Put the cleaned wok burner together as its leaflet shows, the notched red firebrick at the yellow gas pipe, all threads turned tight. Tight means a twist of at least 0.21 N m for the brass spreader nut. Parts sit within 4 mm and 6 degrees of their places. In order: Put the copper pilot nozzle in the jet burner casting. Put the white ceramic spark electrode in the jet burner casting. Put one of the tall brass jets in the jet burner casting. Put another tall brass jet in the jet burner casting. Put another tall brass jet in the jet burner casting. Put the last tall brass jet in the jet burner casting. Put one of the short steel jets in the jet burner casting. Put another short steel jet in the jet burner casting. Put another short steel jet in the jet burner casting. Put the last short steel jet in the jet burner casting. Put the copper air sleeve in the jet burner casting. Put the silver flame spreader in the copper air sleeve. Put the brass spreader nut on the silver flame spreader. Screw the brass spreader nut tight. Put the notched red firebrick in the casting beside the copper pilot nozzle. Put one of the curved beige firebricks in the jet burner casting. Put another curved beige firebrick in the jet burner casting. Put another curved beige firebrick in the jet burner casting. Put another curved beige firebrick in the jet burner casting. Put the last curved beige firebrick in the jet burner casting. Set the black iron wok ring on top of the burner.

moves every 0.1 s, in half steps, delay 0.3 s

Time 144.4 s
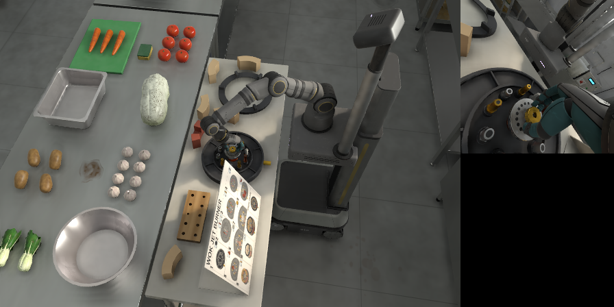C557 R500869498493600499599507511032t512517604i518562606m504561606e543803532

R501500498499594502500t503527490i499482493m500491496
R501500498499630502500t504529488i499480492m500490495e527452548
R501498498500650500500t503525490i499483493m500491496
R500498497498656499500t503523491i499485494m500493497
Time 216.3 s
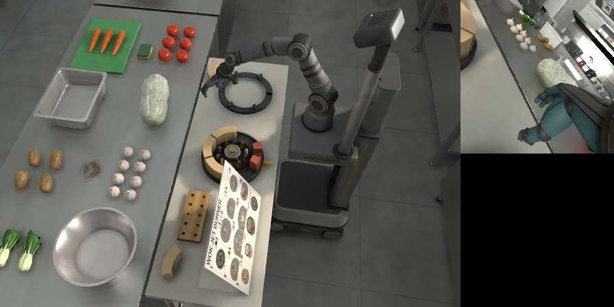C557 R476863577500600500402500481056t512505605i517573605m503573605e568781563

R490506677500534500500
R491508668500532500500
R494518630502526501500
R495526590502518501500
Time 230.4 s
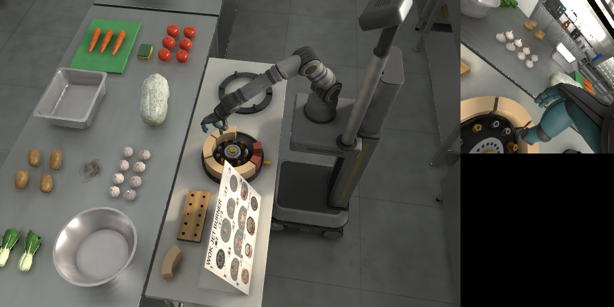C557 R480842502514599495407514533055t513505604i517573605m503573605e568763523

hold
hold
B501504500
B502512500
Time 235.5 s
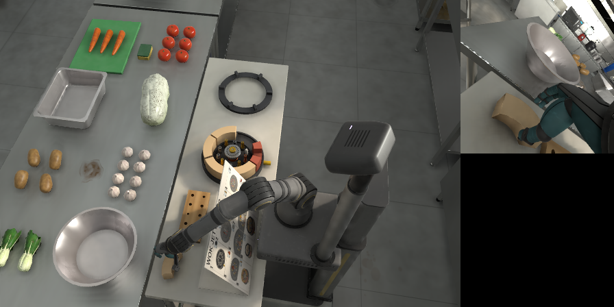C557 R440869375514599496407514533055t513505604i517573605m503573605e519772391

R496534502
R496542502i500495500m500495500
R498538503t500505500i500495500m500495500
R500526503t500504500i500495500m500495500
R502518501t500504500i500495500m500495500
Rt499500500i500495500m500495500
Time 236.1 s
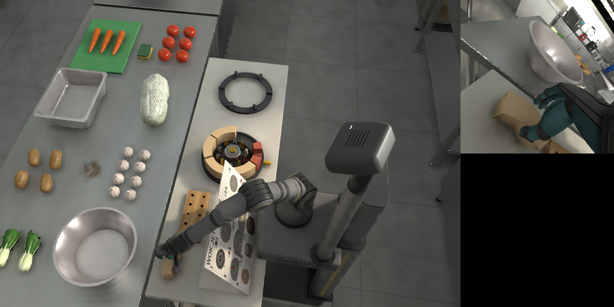C557 R439873375514599496406514532046t513510604i517568605m503569605e518774390

Rt500499500i500495500m500495500
Ri500499500m500495500
Rt500506499i500496499m500499499
Rt501518496i500490497m501496498
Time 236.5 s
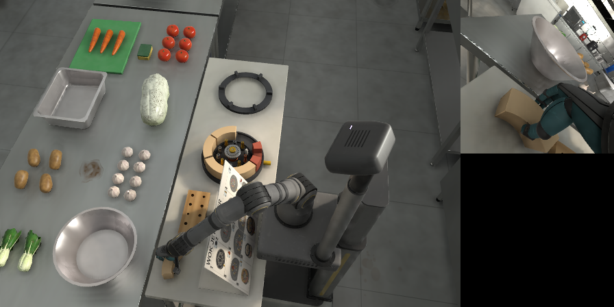C557 R439876375514599496406514532037t513513605i517563605m503563605e517776389

Rt502528493i500483495m501492497
R500494503t503529492i500482495m501490497
R499490502t503529492i499480495m500489497
R499480502i499480494
R499466502t503528491
R499438502499500502500
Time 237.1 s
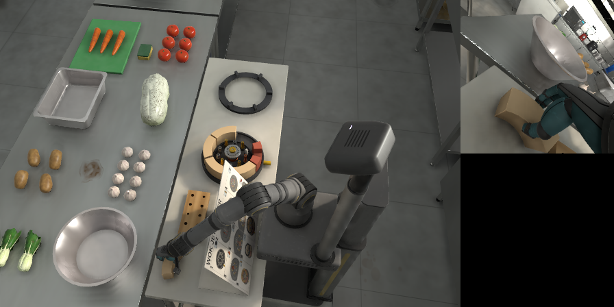C557 R440877375514599496406514532032t513516604i518560605m504561605e517776388

R498414503
R495390504499500504500
R492380504501500506500
R490376503503500507500
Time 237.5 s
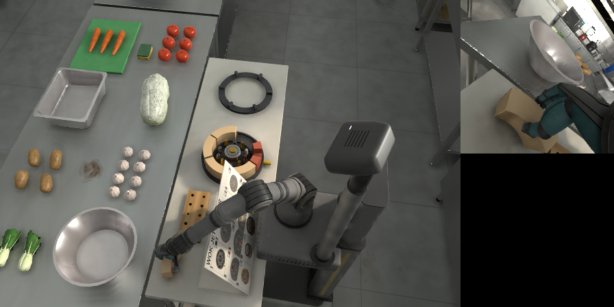C557 R439869375513599496406514532032t513516604i518560605m503560605e519773391

R488380504504500508500
R489398502503500507500
R490422503503500507500
R496452502
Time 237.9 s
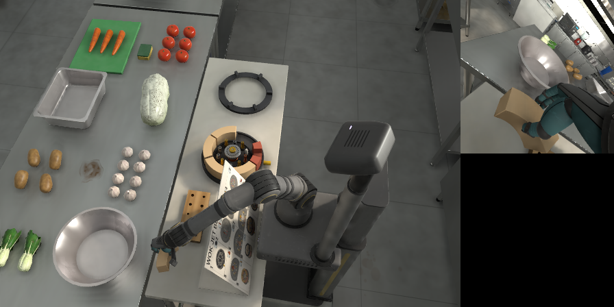C557 R438853375510599496406511532032t513516604i518560605m503560605e524767394

R498474503
hold
hold
hold
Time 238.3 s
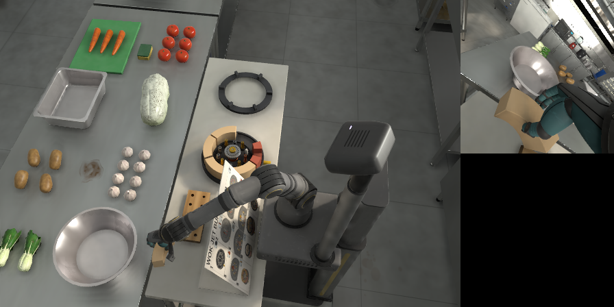C557 R436842376507600498406507532032t513516604i518560605m503560605e527764396

hold
B499496500
B498488500
B496478500
B494469500
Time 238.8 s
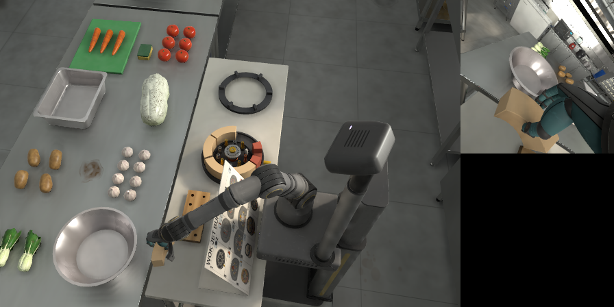C557 R436841376507600498406507532032t513516604i518560605m503560605e528764397

R502496504 B492461501
B491453501
B490447501
B489441500
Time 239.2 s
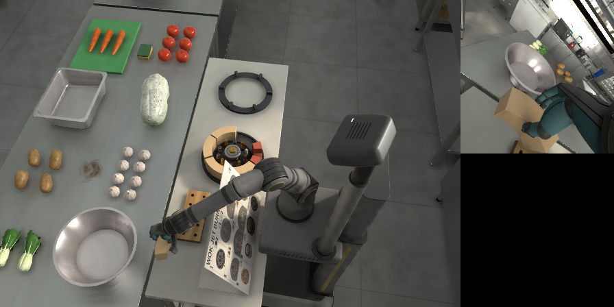C557 R440841386507600498406507532032t513516604i518560605m503560605e532764409

B487437501
B487433501
B487431501
B486429501
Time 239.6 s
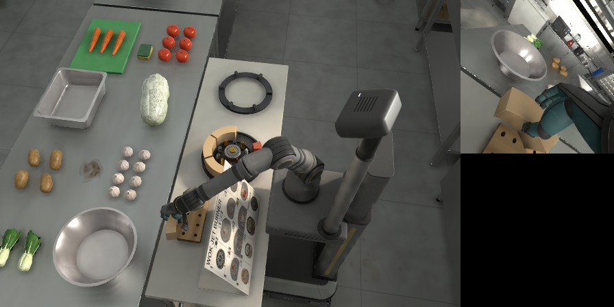C557 R447842404507600498406507532032t513516604i518560605m503560605e538764425

B486430501
B487431501
B487434500
B488438500
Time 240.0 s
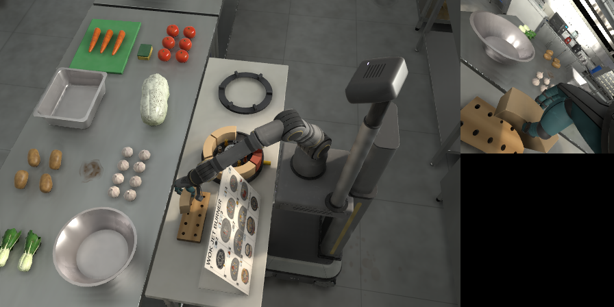C557 R459842435507600498405507532032t513516604i518560605m503560605e552764460

B489444501
B490450501
B492457500
B493464500
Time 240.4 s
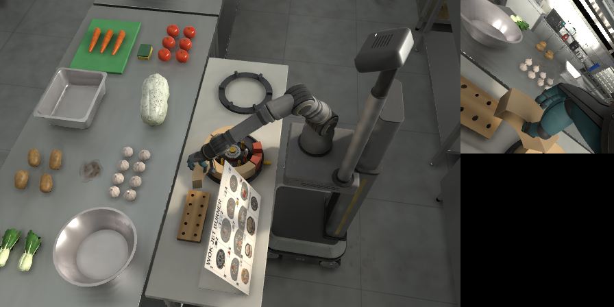C557 R468841458507600498405507532032t513516604i518560605m503560605e559764479

B495472501
B496482501
B498491500
hold
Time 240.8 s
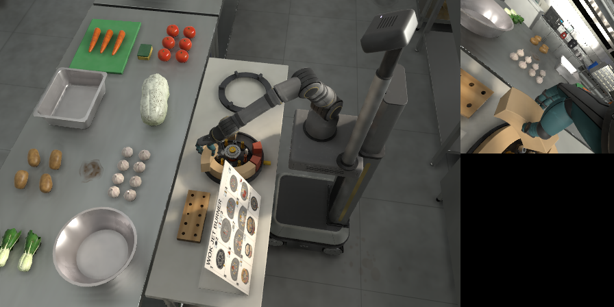C557 R475841477507600498405507531032t513516604i518560605m503560605e567764500

hold
hold
hold
R514498515500516500500
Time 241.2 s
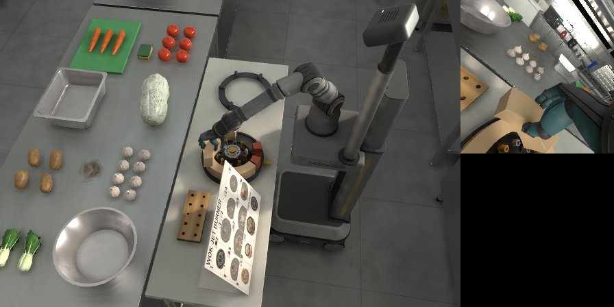C557 R477842480507600498405507531032t513516604i518560605m503560605e568764502

R526500529500534500500
R547502548500560497500
R561504563500580497500
R571506573500594497500
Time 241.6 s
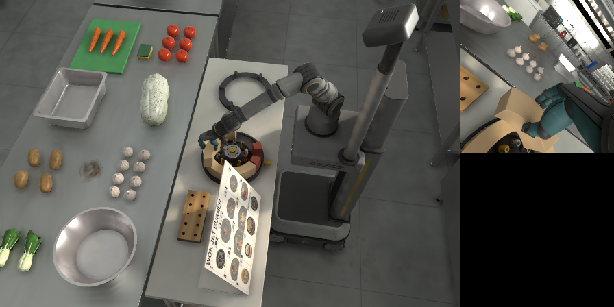C557 R477842480507600498406507533032t513516604i518560605m503560605e568764502

R575508578500600497500
R577508579500604497500
R578508580500604497500
R580508581500604497500
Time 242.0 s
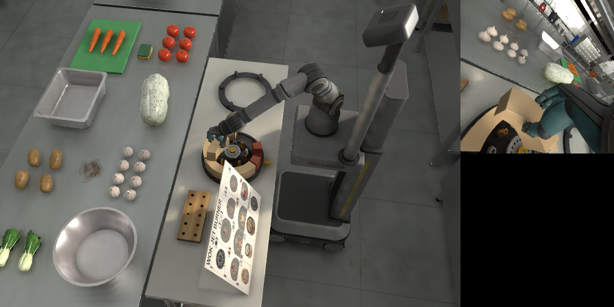C557 R485843488506600495425508565032t513516604i518560605m503560605e572762501

R580508581500604497500
R581508579500604497500
R581508579498604499500
R579510578498604499500
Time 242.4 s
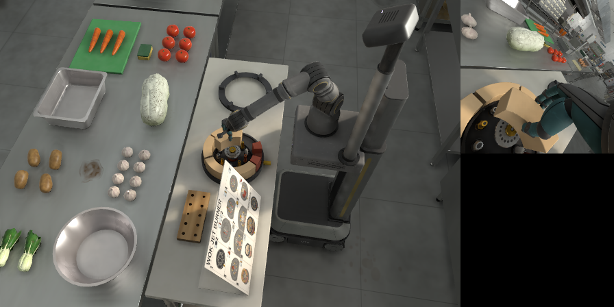C557 R497845500503600491471510595032t513516604i518560605m503560605e574761501

R574514575497598498500
R559522559497578498500
R540528541498554499500
R524524522
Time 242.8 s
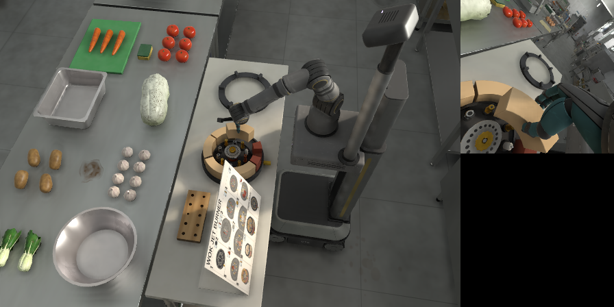C557 R511847514497599489533511594032t513516604i518560605m503560605e574760504

R512518511
hold
R500502503500502500500
R500498503
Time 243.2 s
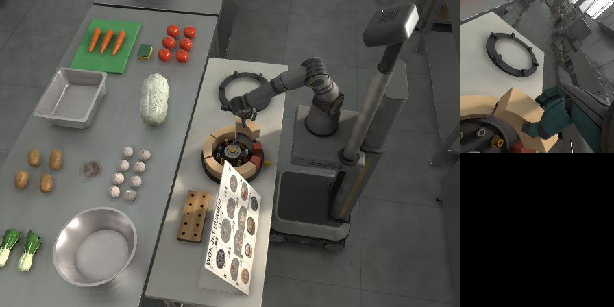C557 R517851520494599490559512580032t513516604i518560605m503560605e573760505

hold
hold
hold
R499500502498502499500
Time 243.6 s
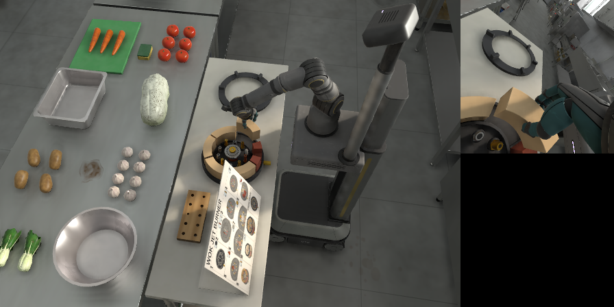C557 R518853520494599490560511579032t513516604i518560605m503560605e573760504

R500504500497502498500
R500510500
R499516502
R499526502
R500536503
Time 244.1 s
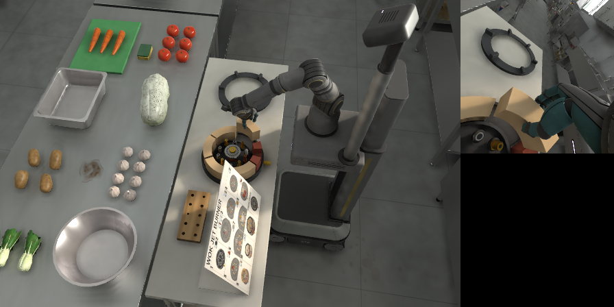C557 R518853520495599489561512578032t513516604i518560605m503560605e572761504

R502546501
R502552501
R500556503500500500500
R500554503
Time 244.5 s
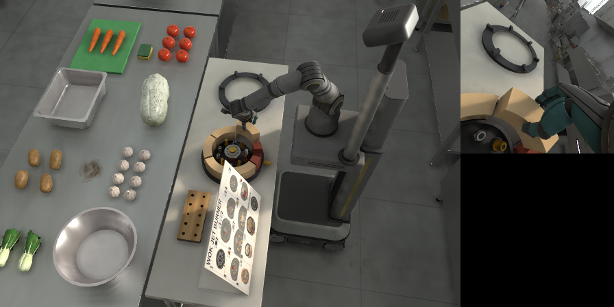C557 R518859520495599489561512578032t513516604i518560605m503560605e569763502

R500546503
R500534503
R502520501
hold
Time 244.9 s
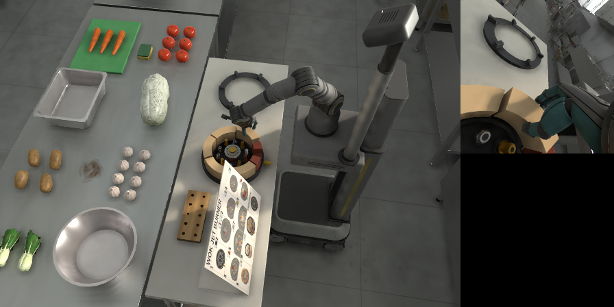C557 R518868520495599489561511578032t513516604i518560605m503560605e566766500

hold
R499498502
hold
hold
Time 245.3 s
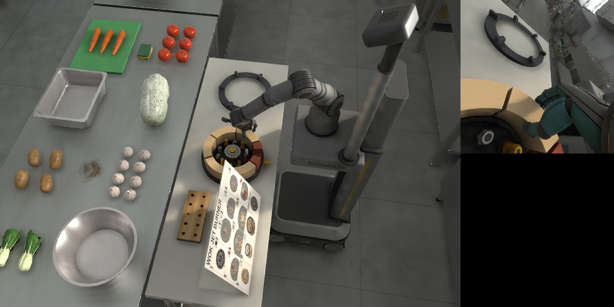C557 R518871520495599489561511578032t513516604i518560605m503560605e563768498

R499500502t501515497i499489498m501495499
Rt501500500i500499500m500499500
R499500502500498500500t500499500i500501500m500501500
R499498502t500499500i500501500m500501500
R500496500t500499500i500502500m500502500
R500490500t500498500i500502500m500503500
R500478503t500493499i500508499m500508499
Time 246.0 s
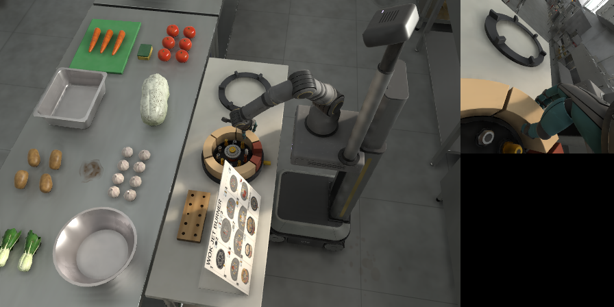C557 R518871520495599489561512579036t513514605i518562606m503562606e563768498

R500464507t500495500i500507500m500506500
R496454537500492500500i500504500m500504500
R492454570500482500500
R486476613499468502500t500501500
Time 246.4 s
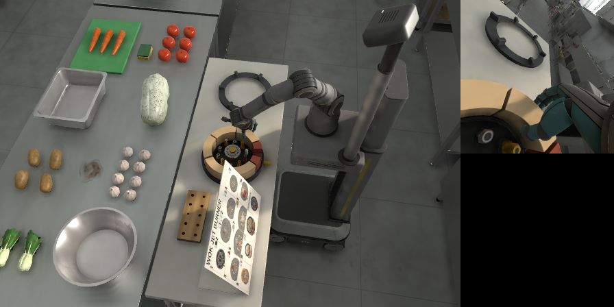C557 R518869520495599489560512579047t513509604i518569605m503568605e564767499

R481502644499460504500
R480524663499454504500
R479534669499450504500
R480542663499452504500
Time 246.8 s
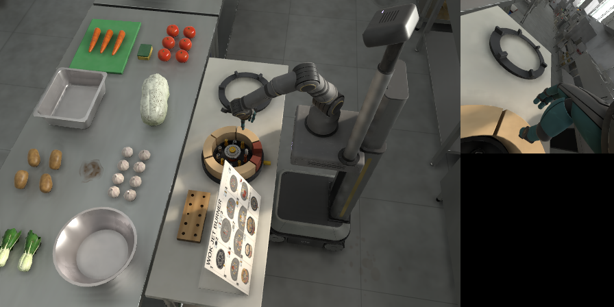C557 R516864535496599488549512586048t513509604i518570606m503569605e566764505

R483550652499454504500
R488556614500466503500
R492556573500478503500
R496546537
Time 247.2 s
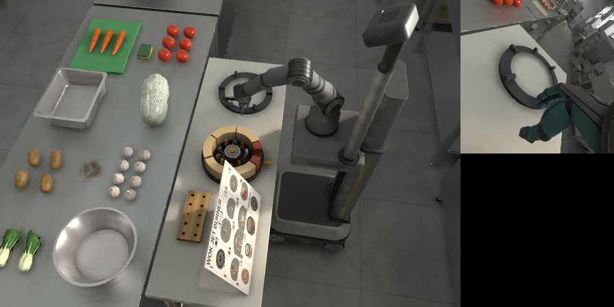C557 R513869557497599486528514595048t513509604i518570606m503569605e561765510

R498532516
R498518506
hold
hold
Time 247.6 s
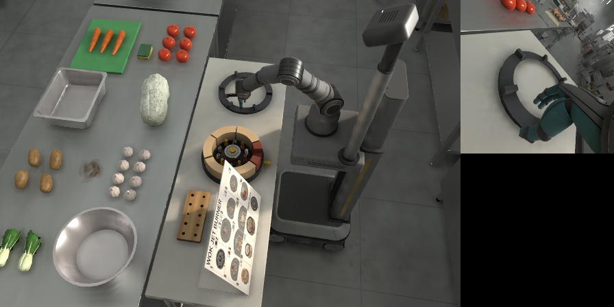C557 R512878569498599486516514598048t513509604i518570606m503569605e553771516

hold
hold
R502512501t500503500i499499500m500499500
R502524501t500512499i499493499m500496499
R502534501500498500500t500504500i500498500m500498500
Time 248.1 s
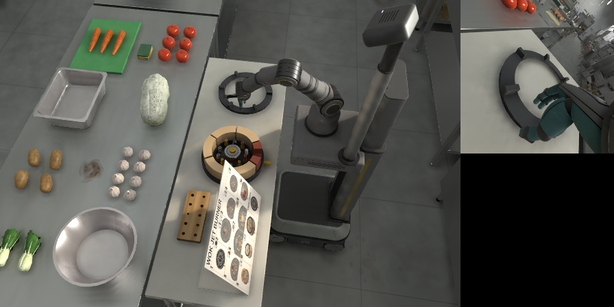C557 R511879569498599486516514598048t513509604i518570606m503569605e553771516

R500538500t500499500
R500538500
R500534500i500501500
R500524500t500498500
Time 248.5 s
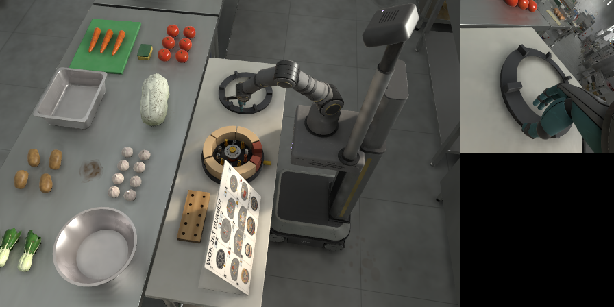C557 R512883569498599486515514598038t513516604i518566605m503567605e551773516

hold
hold
R500506500m500501500
Ri500501500
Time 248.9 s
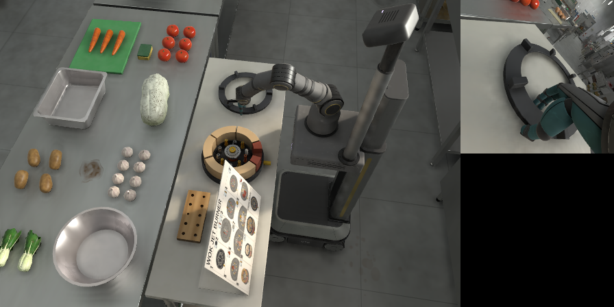C557 R512887569498599486515514598043t513512604i518567605m503567605e548777516

hold
Rt500505500i500495500m500495500
hold
Rt500505500
R501506498498500499500t500504500i500495500m500495500
Rt500504500m500495500
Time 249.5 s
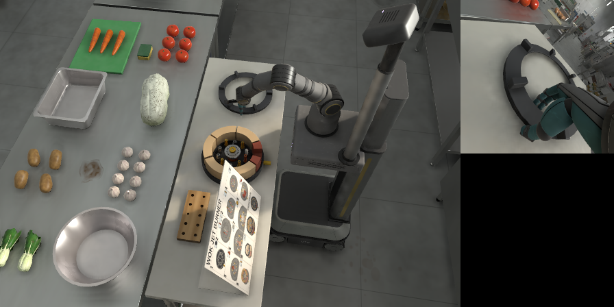C557 R512887570498599487515513598042t513512604i518566605m503566605e548777516

Rt500499500i500495500m500495500
Rm500499500
Ri500496500m500501500
R500504497i500496500m500501500
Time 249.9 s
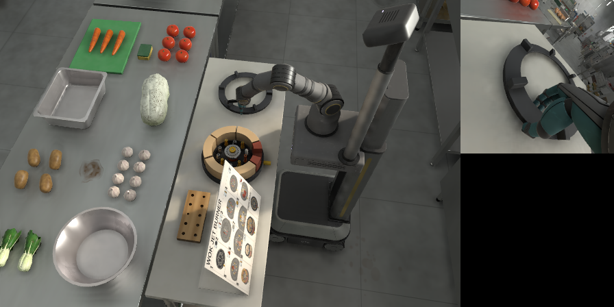C557 R512888570498599487515513598032t513516605i518562605m503559605e548777516

Ri500496500
Ri500496500
Rt500509499i500496499m500497499
Rt502526493i499485495m500491497
Rt504538484i499476490m500486495
R502498504t504539481i499474489m501486494
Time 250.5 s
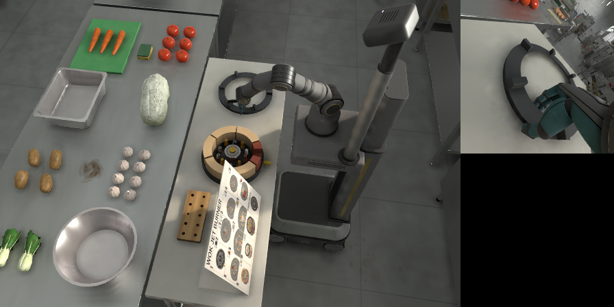C557 R512888570498599487515513598030t513516604i518558605m503559605e548777516

R502488514497500500500t504539481i500473488m501485494
R505478523t504537482
R505466535497500500500
R507454542497500500500i500473488
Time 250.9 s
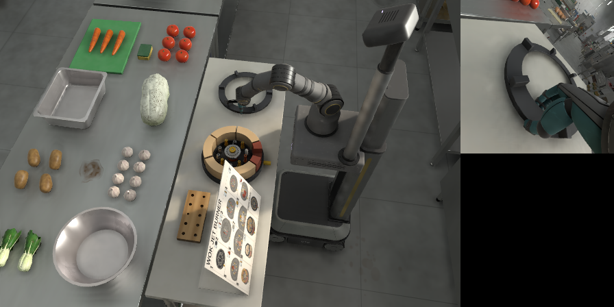C557 R512888570498599486515514598022t514522603i518557604m504556604e548777516

R507444542
R507432539500500500500t504537481i500471488m500489496
R505416531
R504396525
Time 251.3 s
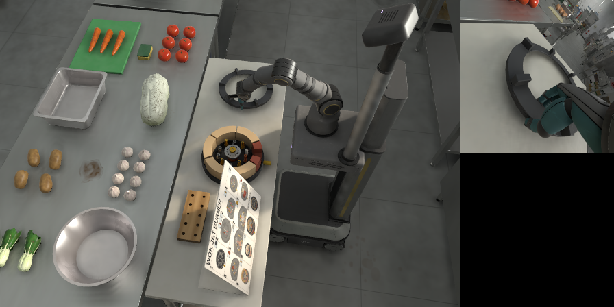C557 R513883575497598483515518597016t514524603i517555604m504551603e551773521

R503388520
R502386518
R501390516
R502394521t502527485i499477489m500497499
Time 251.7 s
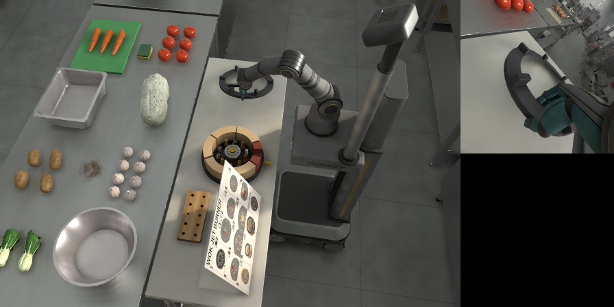C557 R513869580497598482515519597013t514526603i517553604m504549603e558766524

R503394527t502524487i499476487m500497499
R505398535t501516493i499477488m500495499
R505402545m500494498
R508406555t502516492i498477487
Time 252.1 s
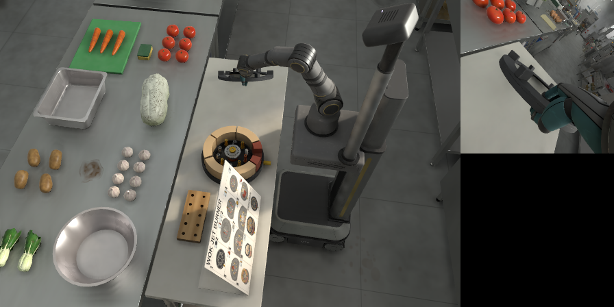C557 R514853583497598483516518597000t514542597i518546602m504543601e567760524

R510412561t503519490i498474485m501493497
R511416564m501492497
R511418564500500500500m501491495
R501422547500496500500t504519489i497474484m500489494
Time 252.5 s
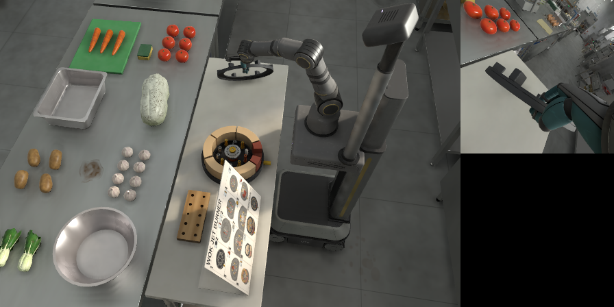C557 R515840589497598483515518597000t512542598i518544603m503541601e571758526

R487424518500490500500t503521488
R469432478502484501500t503521487m499488493
R451446441502476501500t506526482i497477486
R436458413502470501500t506527481i498480488
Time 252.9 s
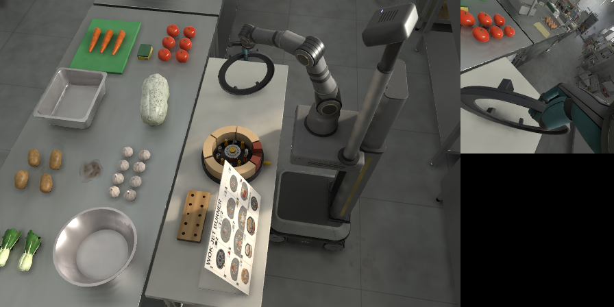C557 R516829598498598482514518597000t513541600i518543604m505541602e572758529

R428466398502468501500
R425468391500466500500
R427470385498466499500t506525483i498477486m501489493
R426470386498466499500
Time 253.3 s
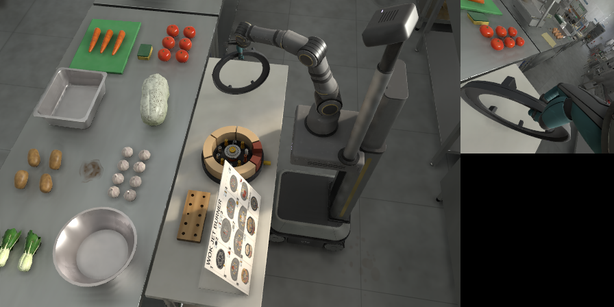C557 R508822590500598483502517598000t512542600i518541603m504540602e574757528

R428470390500466500500t506526481m501489493
R427470392500466500500i498479487
R428470390500466500500
R428470390499466502500
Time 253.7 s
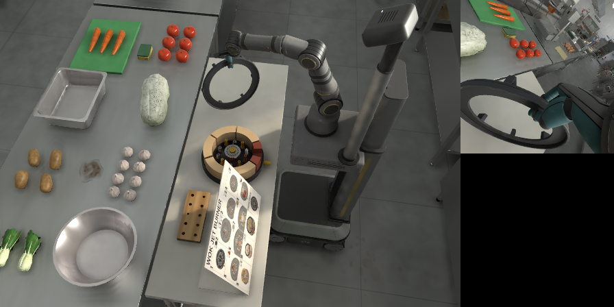C557 R496819572503598483483518597000t512542600i517540603m503539602e574757524

R429470389499466502500
R429470389499466502500
R428470390499466502500
R429472393500468500500
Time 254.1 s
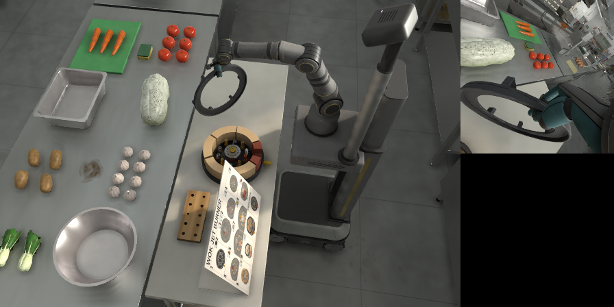C557 R485815555507598484466517592000t512542600i518540603m504539602e570758521

R432472395500468500500
R443482411500472500500
R459496434499480502500
R476508458499486502500
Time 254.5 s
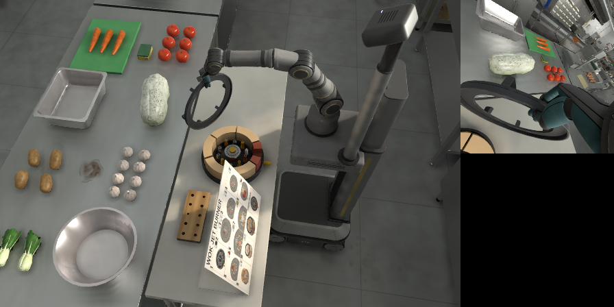C557 R473812537510598485449518584000t512542600i518540603m504539602e564762517

R488508482i498480488m501488492
R497504493
hold
R502494501
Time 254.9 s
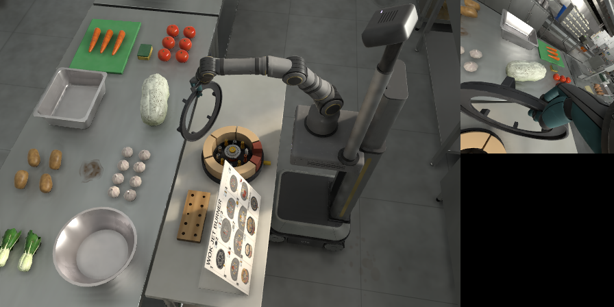C557 R466814526511598486440518578000t512542600i518540603m504539602e558767514

hold
hold
hold
hold
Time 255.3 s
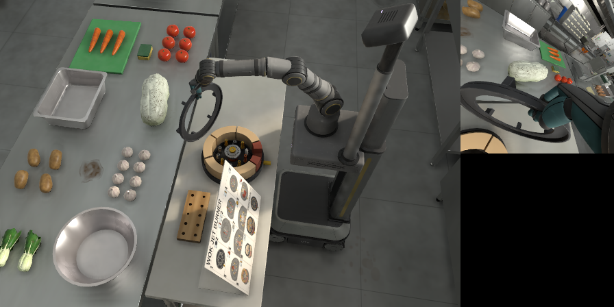C557 R466815526511598486439518578000t512542600i518540604m504539602e557767514

R505488503
R508488503
hold
hold
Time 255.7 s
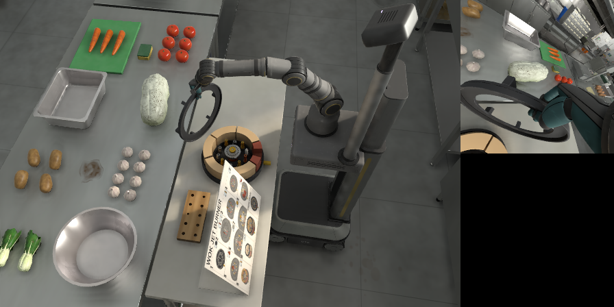C557 R465815526511598486439518577000t512542600i518540604m504539602e557768514

Rm501487491
hold
hold
R515488496502502501500
